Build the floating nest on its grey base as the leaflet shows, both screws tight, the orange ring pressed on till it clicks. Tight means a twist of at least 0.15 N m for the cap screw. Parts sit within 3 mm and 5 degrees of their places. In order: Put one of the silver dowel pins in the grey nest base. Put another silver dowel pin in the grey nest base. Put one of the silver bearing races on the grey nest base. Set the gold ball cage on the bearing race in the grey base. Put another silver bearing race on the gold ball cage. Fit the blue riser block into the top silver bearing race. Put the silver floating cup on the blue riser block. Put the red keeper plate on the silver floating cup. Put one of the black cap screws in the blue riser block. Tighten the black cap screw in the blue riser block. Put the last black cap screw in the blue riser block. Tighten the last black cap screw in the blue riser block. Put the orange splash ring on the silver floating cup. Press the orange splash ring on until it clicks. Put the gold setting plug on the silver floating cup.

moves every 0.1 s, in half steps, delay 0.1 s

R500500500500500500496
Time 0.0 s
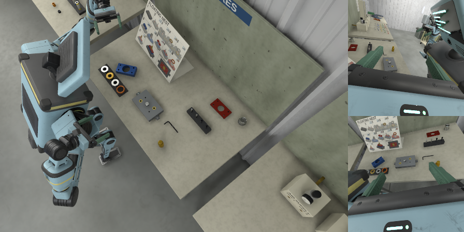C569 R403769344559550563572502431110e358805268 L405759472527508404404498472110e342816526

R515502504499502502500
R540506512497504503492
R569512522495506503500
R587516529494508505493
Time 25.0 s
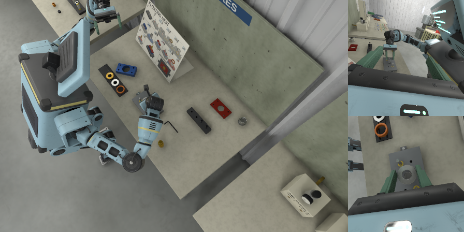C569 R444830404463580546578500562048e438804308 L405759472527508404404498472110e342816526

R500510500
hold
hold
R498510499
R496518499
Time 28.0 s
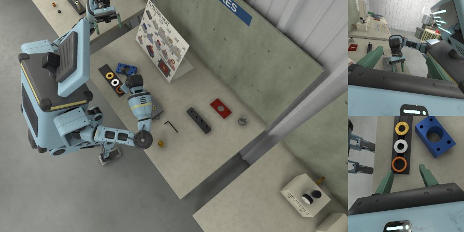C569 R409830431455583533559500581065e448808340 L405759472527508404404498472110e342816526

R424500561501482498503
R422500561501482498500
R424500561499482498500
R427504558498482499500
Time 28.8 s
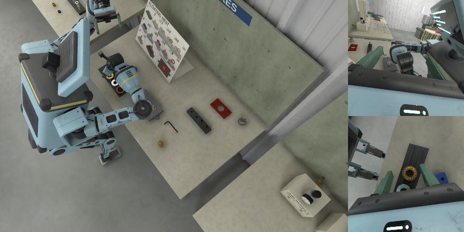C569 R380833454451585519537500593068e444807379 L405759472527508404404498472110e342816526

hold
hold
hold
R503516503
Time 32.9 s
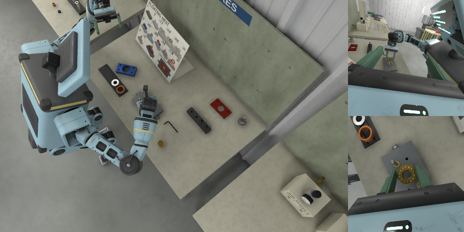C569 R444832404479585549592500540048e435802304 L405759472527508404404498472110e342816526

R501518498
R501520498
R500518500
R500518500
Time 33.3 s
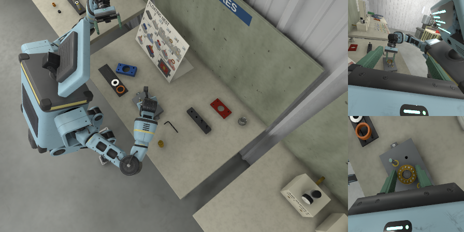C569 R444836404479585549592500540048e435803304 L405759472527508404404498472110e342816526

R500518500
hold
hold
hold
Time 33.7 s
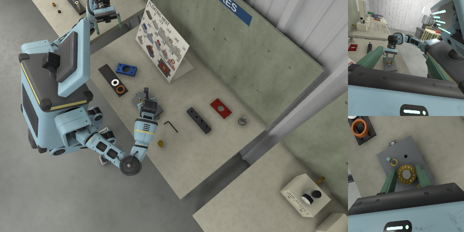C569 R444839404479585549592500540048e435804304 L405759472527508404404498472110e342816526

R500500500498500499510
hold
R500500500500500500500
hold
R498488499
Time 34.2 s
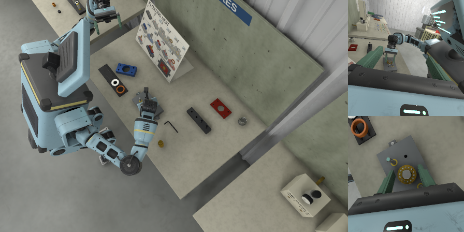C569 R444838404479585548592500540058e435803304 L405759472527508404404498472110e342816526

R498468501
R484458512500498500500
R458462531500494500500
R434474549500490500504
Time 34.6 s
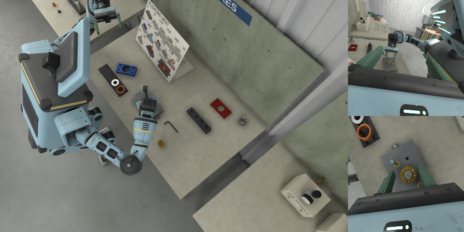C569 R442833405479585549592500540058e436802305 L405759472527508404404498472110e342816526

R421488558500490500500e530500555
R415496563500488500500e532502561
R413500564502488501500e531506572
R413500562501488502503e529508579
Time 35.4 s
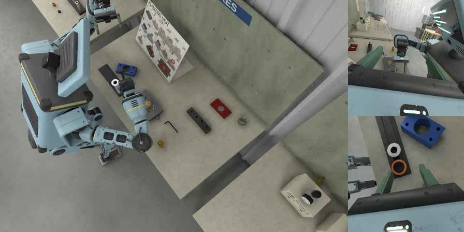C569 R408830430471585544584500555065e448804336 L405759472527508404404497472110e342816526

R421504558502488501500e505502597
R439516545500490500500
R469534522
R490534505
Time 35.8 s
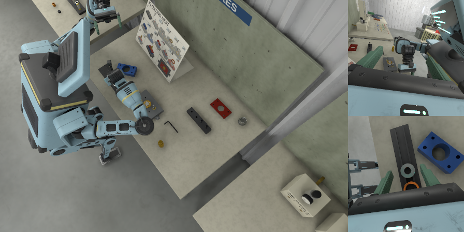C569 R391831442468585541579500562069e449804356 L405759472527508404404497472110e342816526

R498518499
hold
hold
R501516502
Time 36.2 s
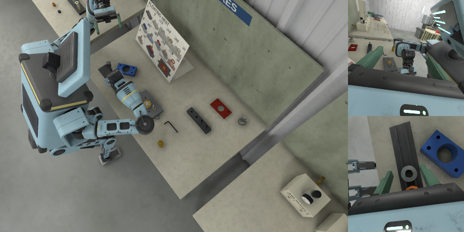C569 R390836443467585541579500562069e449807357 L405759472527508404404498472110e342816526

R503532505
R503538505
R501534502
R502522501
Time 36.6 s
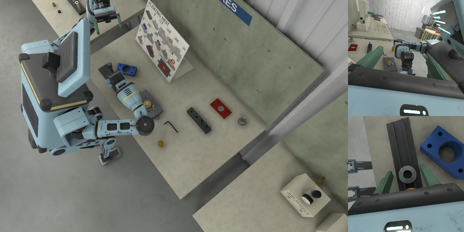C569 R390841444467585541578500562069e448811357 L405759472527508404404498472110e342816526

hold
hold
R500498500500500500471
hold
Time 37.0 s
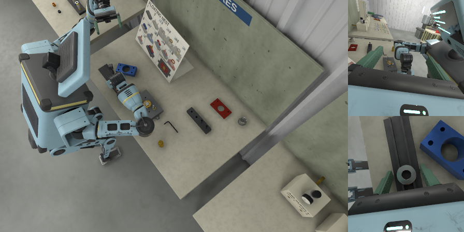C569 R390844444467585541578500562069e448812356 L405759472527508404404498472110e342816526

hold
hold
hold
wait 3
R502478499
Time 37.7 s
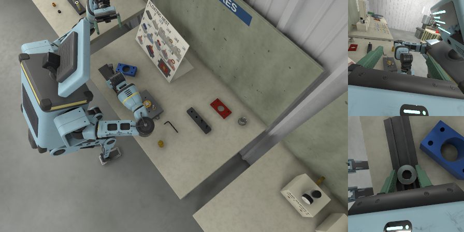C569 R390844444467585541578500562048e448812356 L405759472527508404404498472110e342816526

R508458494
R532452476500504500500
R558460457500508500500
R577466443500512500500e500474406
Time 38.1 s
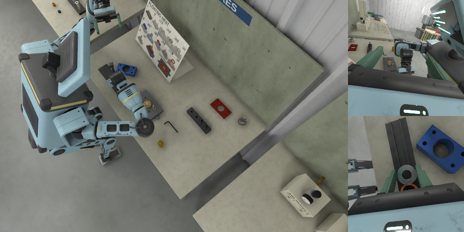C569 R395836440468585542580500560048e449808353 L405759472527507404404498472110e342816526

R582470439500512500500e492476398
R585474437500512500500e485482402
R585480437500512500500e479486407
R585484437500512500500
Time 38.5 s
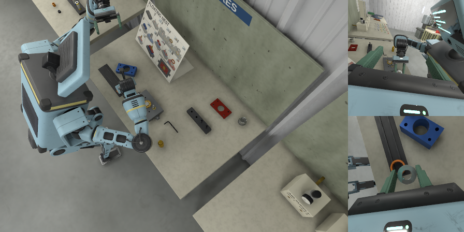C569 R413830427472585545585500553048e447804332 L405759472528508404404498472110e342816526

R587484438500512500500
R587490436498512499500
R585496435498512499500
R580502440500512500500
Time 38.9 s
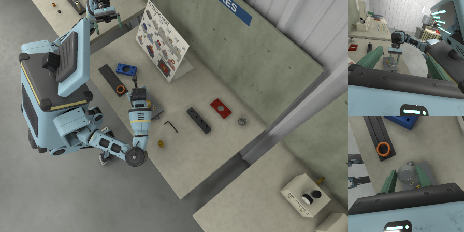C569 R432827413476585547589500545048e441802315 L405759472528508404404498472110e342816526

R569508449500510500500
R542524469
R518536489
R503528497
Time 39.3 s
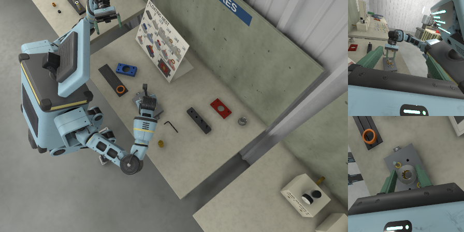C569 R444830404478585549592500540048e436802305 L405759472527508404404498472110e342816526

R500510500
Re500492500
hold
R500500500500502500500
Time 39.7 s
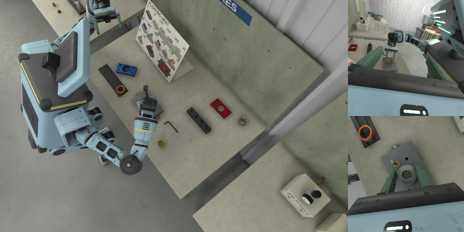C569 R444833404479585549592500540048e436802305 L405759472527508404404498472110e342816526

hold
hold
R500508500
R498518499
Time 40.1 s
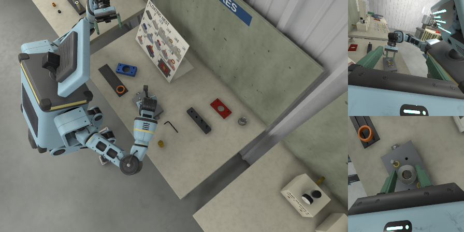C569 R444833404479585549592500539048e435802304 L405759472527508404404498472110e342816526

R498522499
R501520498
hold
R500504500
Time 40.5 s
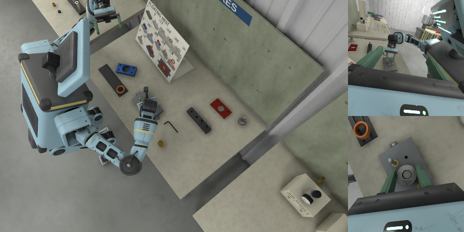C569 R444837404479585549592500539048e435803304 L405759472527508404404498472110e342816526

hold
hold
R500500500500500500510 L504522495508490502500
R500496500 L507544490515480506495
R501478498 L507556490519476507500
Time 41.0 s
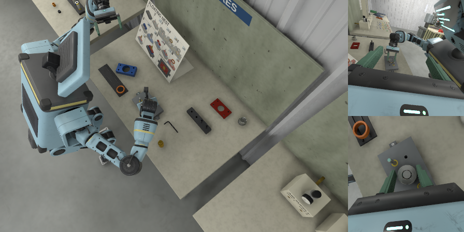C569 R444837404479585549592500539057e435803304 L405762471532512406405498467109e341817527

R506458495500502500500 L507560490519474507497
R525454486502512501500 L510562488520472510500
R545458474504526501500 L510564488520472510497
R559466463506534502500 L508562488519472512500
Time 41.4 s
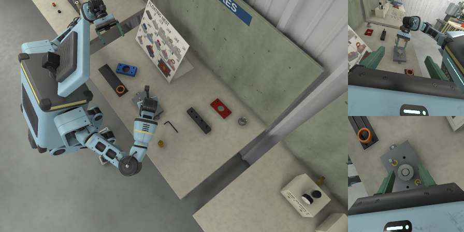C569 R447829402482584551594500533058e435801303 L407775469549527417414497449099e332818531

R566470461506536500500 L505562489517472513497
R566476459506536500500 L507562492516472515500
R568480459506536500500 L507564492516472515497
R566482459506536500500 L505562491516472515500
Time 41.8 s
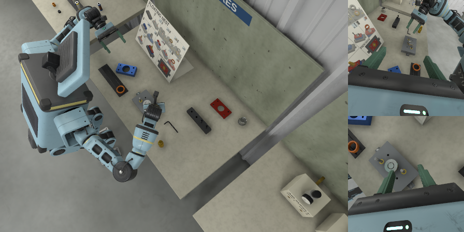C569 R461823394496581558600500507058e429798296 L409789467561543433427497431093e326817533

R567484457506538500500 L505562491516472517497
R567488457506536500500 L505562491516472517500
R567492457507536498500 L505562491516472517497
R561494462507532498500 L502562492513472518500
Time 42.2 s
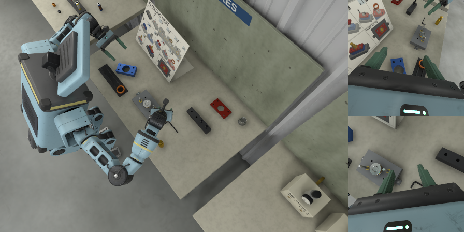C569 R476820385512578561598500480058e425796291 L410802465567557453444498417087e325815534

R551494469504528499500 L502562492511472520497
R528498481502516499500 L502562492511472520500
R510500495 L502562492509472519500
L500562492507476519500
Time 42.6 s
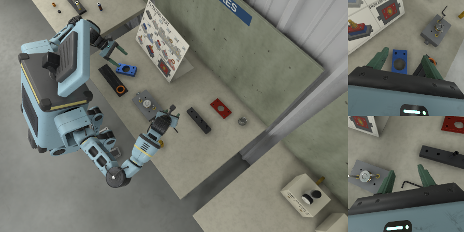C569 R485819379523576560593500464058e423796289 L411816464566570473463499407084e331815532

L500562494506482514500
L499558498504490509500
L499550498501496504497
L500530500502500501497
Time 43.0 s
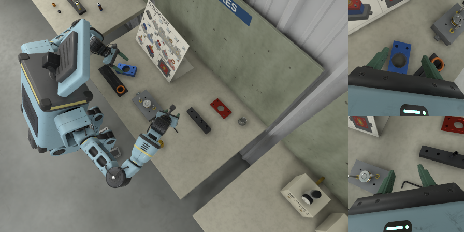C569 R485819379523576560593500464058e423796289 L411829463562577483474499403083e335818529

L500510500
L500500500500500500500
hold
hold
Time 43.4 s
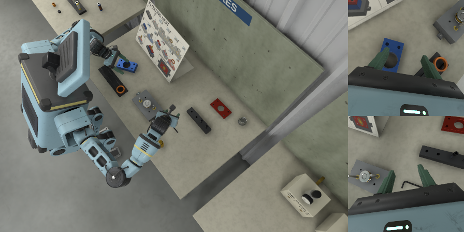C569 R484819379523576560593500464058e423796289 L411831463562577484474500403081e334820529

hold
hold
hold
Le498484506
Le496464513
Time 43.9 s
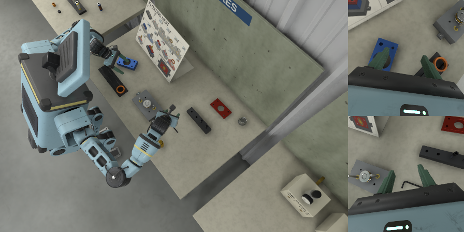C569 R484819379523576560593500464058e423796289 L411831463562577483474500403081e334820529

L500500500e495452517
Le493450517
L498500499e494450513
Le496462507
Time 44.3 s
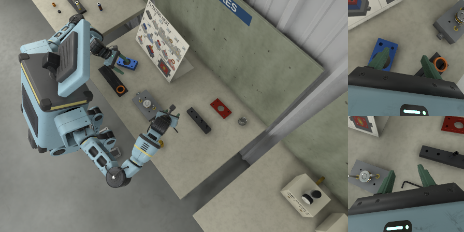C569 R484819379523576560593500464058e423796289 L411831463562577484475500403081e334811532

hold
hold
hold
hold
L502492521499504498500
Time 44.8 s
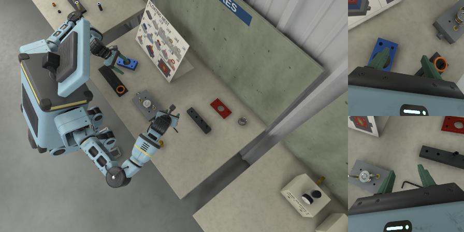C569 R484819379523576560593500464058e423796289 L411831463562577484475500403081e333807533

L502484544497510495500
L503482570498514491500
L502488578497516489500
L503512555498512493500
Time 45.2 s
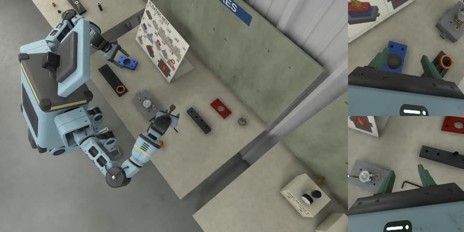C569 R484819379523576560593500464058e423796289 L411828474564573478467500406081e324806537

L502536523
L501530504
hold
hold
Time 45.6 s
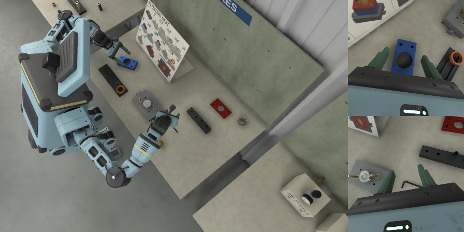C569 R485819379523576560593500464058e423796289 L411833479564572475463500407081e315809538

hold
L500512500
L500526500e493504502
L500536500
L500536500
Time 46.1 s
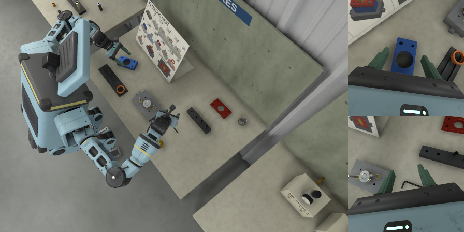C569 R484819379523576560593500464058e423796289 L411836479564572475463500407081e315810538

L500534500
L500528500
L500518500
hold
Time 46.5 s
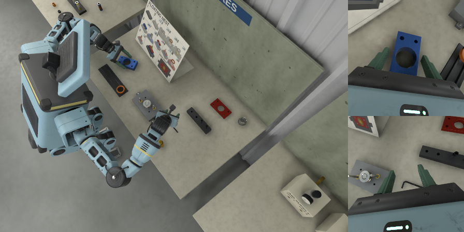C569 R484819379523576560593500464058e423796289 L411843479564572475463500407081e314813538

hold
L500500500498500499471
hold
L500500500500500500500
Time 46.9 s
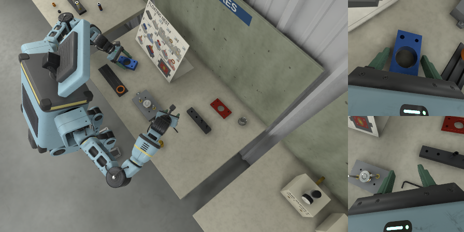C569 R484819379523576560593500464058e423796289 L411844479565572474463500407073e313814538

hold
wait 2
L500480500
L504458493
L516446467501508498500
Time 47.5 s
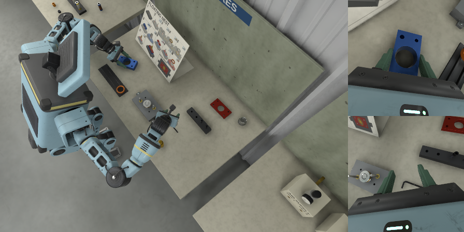C569 R484819379523576560593500464058e423796289 L411843479564572474463500407062e314813538

L526450441501514498500
L533454422500518500500e578482481
L538456413500520500500e587480473
L539460409501520498500e590482464
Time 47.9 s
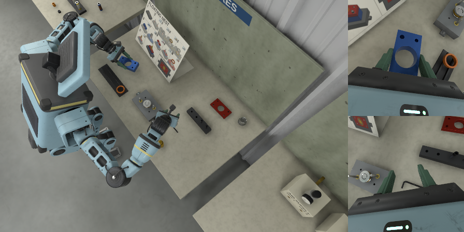C569 R484819379523576560593500464058e423796289 L416832468562572469455500410062e326810535

L539464407499520498500e588484457
L539468409498520499500e582484453
L537470407498520499500e580484448
L539472407501520498500e577482443
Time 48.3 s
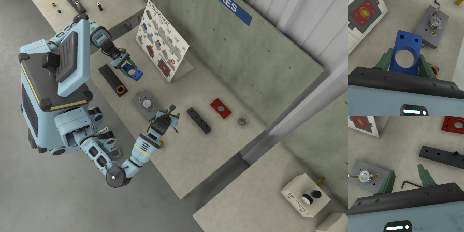C569 R484819379523576560593500464058e423796289 L425825448556572460442500418062e345806526

L539474407501522498500e572484438
L540478405498522499500e567484434
L539482407498520499500e562488430
L536490413499518498500
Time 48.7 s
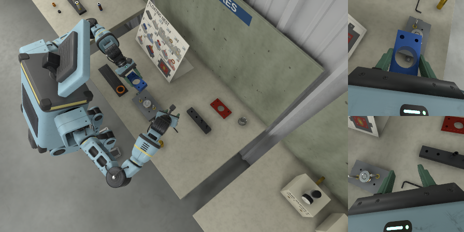C569 R484819379523576560593500464058e423796289 L434820427549572451430500429062e361802513

L529498427499516498500
L519516457500510500500
L509530484
L501524498
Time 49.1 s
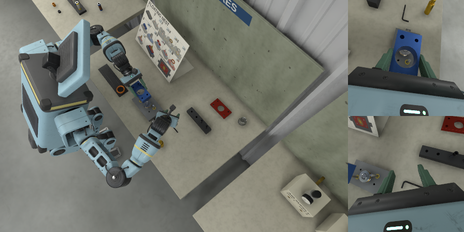C569 R485819379523576560593500464058e423796289 L441821412543572446422500437062e371802500

hold
hold
L499498502
L502498499
